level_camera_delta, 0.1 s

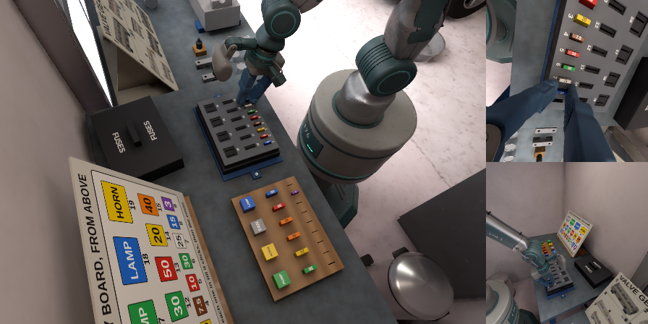R 42 603 526, -25 96 -11, -89 -27 -37, 17. Camera 1524, 6 88 48, 100 -7 0

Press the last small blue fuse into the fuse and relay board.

R501507501500500499491
